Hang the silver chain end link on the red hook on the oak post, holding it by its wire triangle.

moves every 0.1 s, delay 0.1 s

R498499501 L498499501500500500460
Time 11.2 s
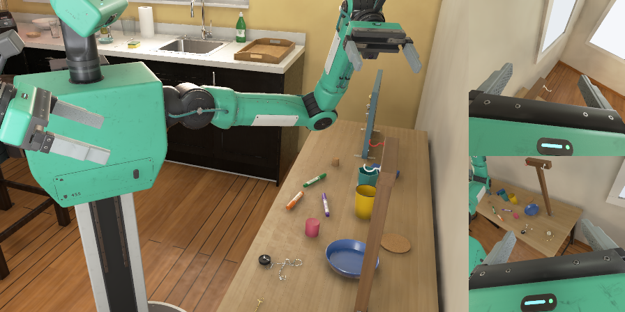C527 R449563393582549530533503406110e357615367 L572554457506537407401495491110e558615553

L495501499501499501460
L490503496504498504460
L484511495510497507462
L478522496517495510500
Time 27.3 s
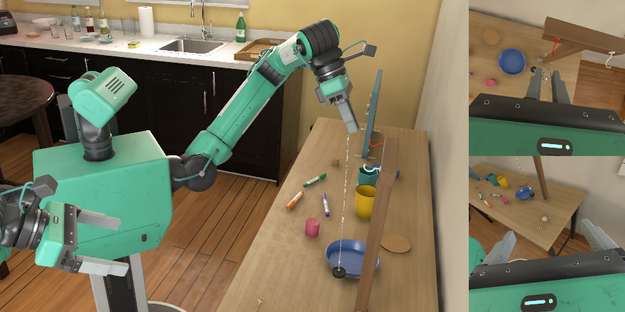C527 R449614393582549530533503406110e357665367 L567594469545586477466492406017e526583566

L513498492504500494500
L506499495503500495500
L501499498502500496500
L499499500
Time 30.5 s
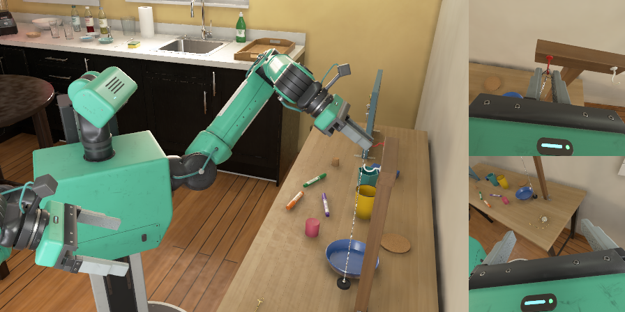C527 R449614393582549530533503406110e357665367 L572600466578555470465500407017e524588573

hold
hold
hold
hold
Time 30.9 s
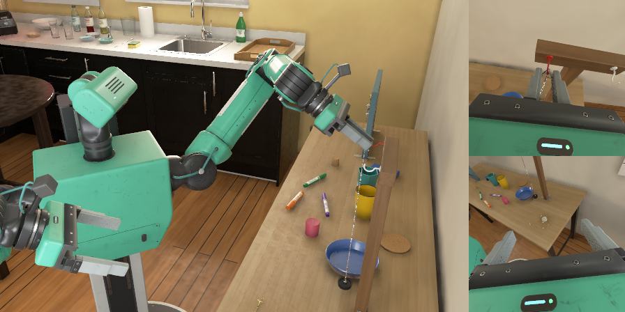C527 R449614393582549530533503406110e357665367 L572600466578555470465500406017e524588573

hold
hold
hold
hold
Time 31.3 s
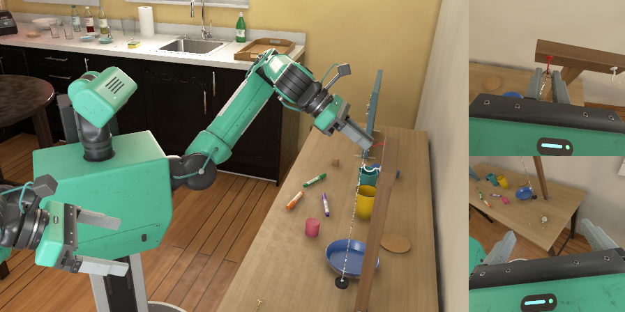C527 R449614393582549530533503406110e357665367 L572600466578555470465500406017e524588573

hold
hold
hold
hold
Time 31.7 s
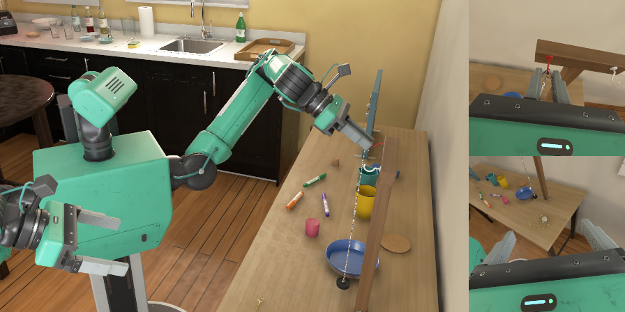C527 R449614393582549530533503406110e357665367 L572600466578555470465500406017e524588573

hold
hold
hold
hold
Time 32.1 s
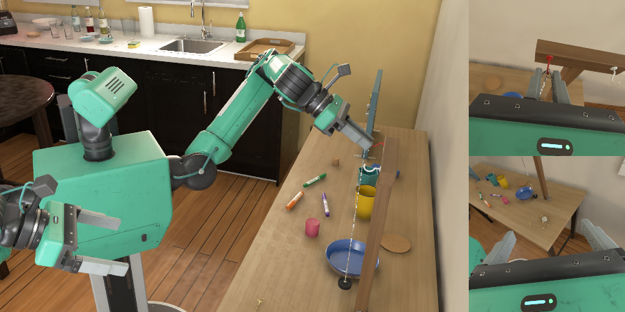C527 R449614393582549530533503406110e357665367 L572600466578555470465500406017e524588573

hold
hold
hold
hold
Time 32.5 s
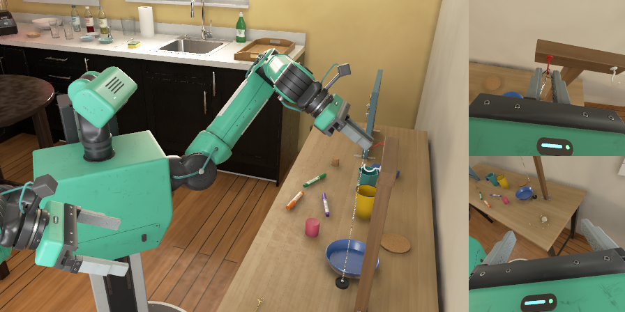C527 R449614393582549530533503406110e357665367 L572600466578555470465500406017e524588573

hold
L499500500495498494500
L500501500491496487500
L501501499489495484500
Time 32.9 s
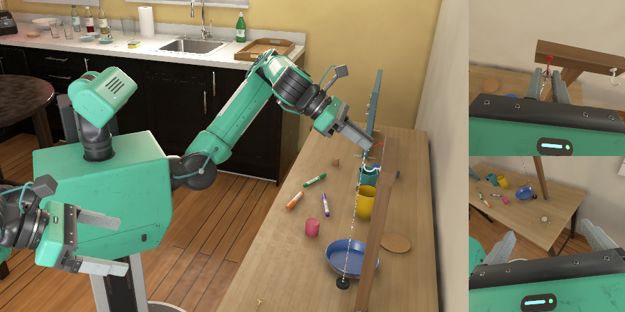C527 R449614393582549530533503406110e357665367 L573600466581549470466498406017e524588574

L502500499489496484500
L502500499489497485500
L501499500490497485500
L500499500493498490500
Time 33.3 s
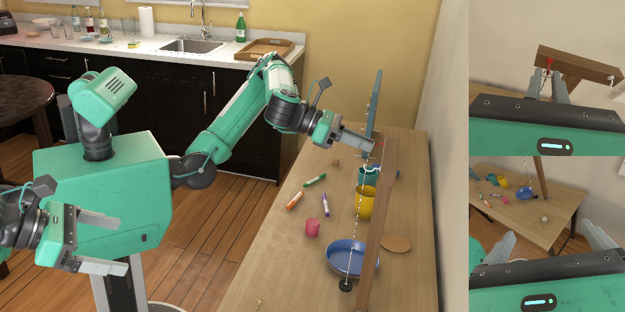C527 R449614393582549530533503406110e357665367 L574601465592525469470490405017e525591575

hold
hold
L498498501
hold
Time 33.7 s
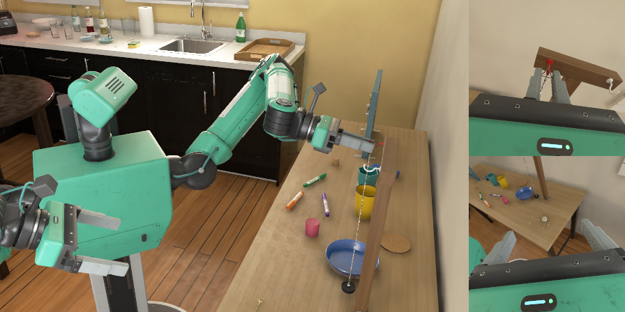C527 R449614393582549530533503406110e357665367 L574601465593518469471488405017e527592575

hold
hold
hold
hold
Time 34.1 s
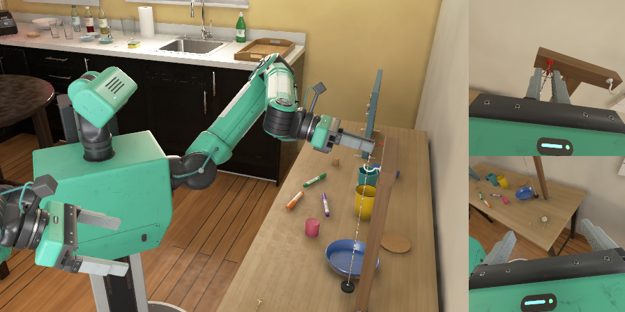C527 R449614393582549530533503406110e357665367 L574601465593518469471488405017e527592575

hold
hold
L498501501
L498503501
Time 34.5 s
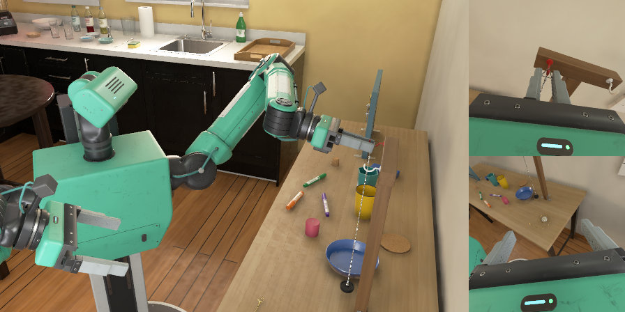C527 R449614393582549530533503406110e357665367 L574601465593518469471488405017e527592575

L498503501
L499501501
L499500501
hold
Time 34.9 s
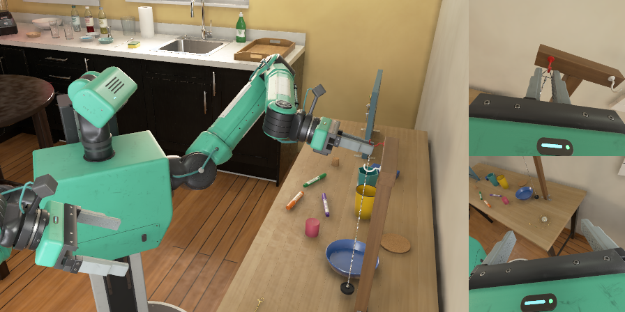C527 R449614393582549530533503406110e357665367 L574602465593518469471488405017e527593575

hold
L498499501500500500528
hold
hold
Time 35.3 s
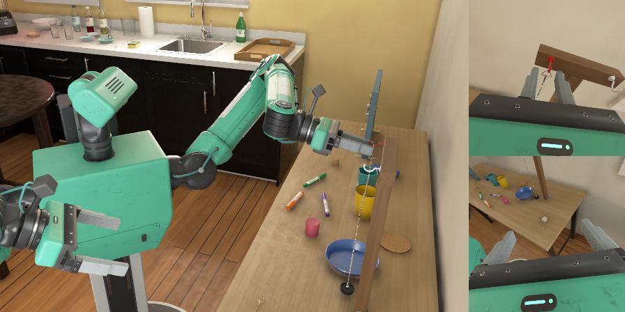C527 R449614393582549530533503406110e357665367 L574602465593518469471488405038e527593575

hold
hold
hold
L495499502
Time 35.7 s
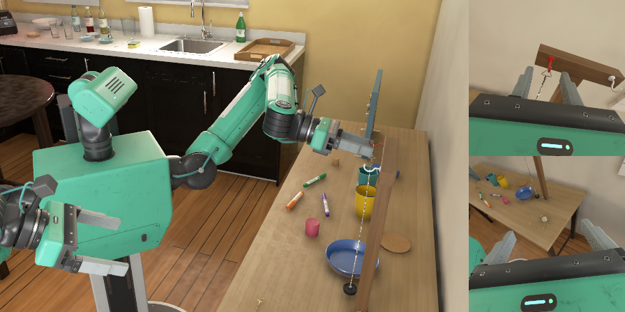C527 R449614393582549530533503406110e357665367 L574602465593518469471488405045e527593575

L488499505
L478499509501501501500
L469500514503502503500
L463503521505504505500
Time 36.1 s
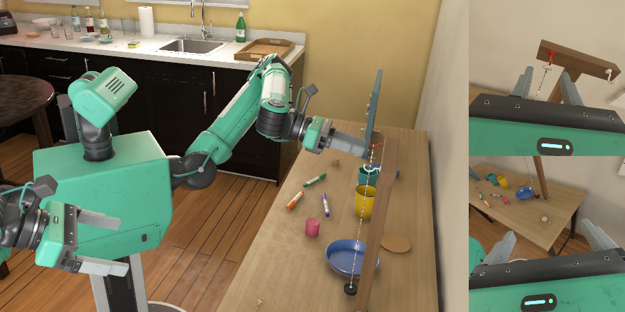C527 R449614393582549530533503406110e357665367 L568602467593520468470489405045e525593577

L462505526506506507500
L468508528506507508500
L474510529506507509500e482525530
L481510525506506508500
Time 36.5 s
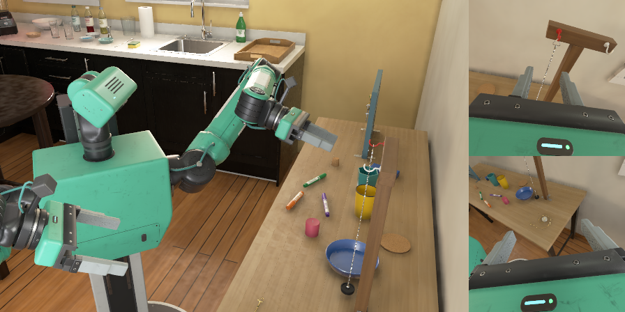C527 R448613393582549530533503406110e357665367 L554605478587531463463493407045e518599588

L488507518505504505500
L494504510503502503500
L497502504
hold
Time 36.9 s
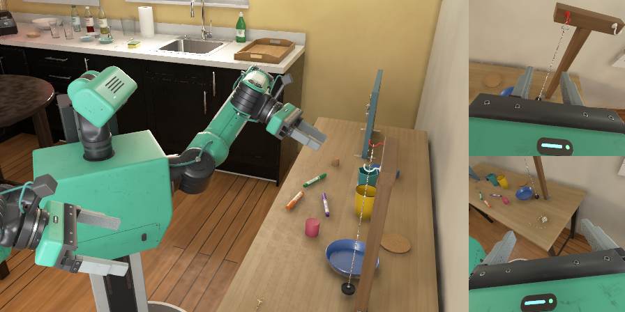C527 R449614393582549530533503406110e357666367 L550609484583539460458495409045e513607596

L498499501500500500500
L499498501
hold
hold
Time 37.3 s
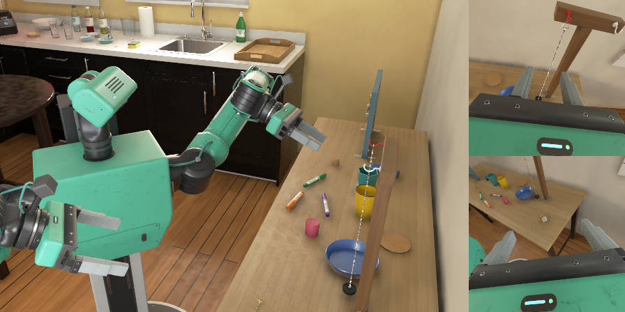C527 R449614393582549530533503406110e357666367 L550609484583540460458495409045e513607596

hold
hold
hold
hold
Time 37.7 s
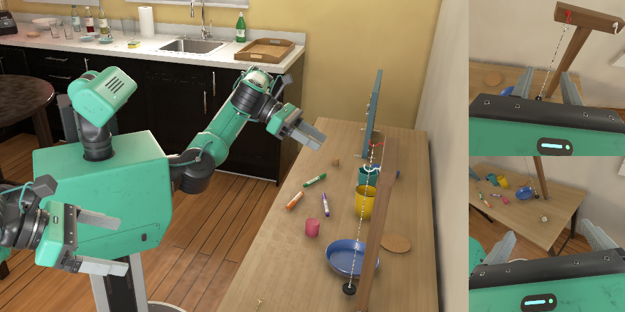C527 R449614393582549530533503406110e357665367 L550609484583540460459495409045e513607596

hold
hold
hold
hold
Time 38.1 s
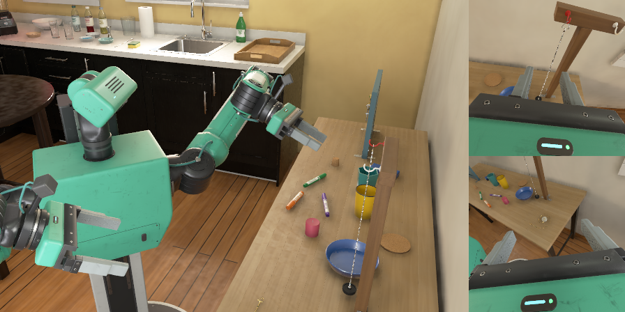C527 R449614393582549530533503406110e357665367 L550609484583540460459495409045e513607596

done
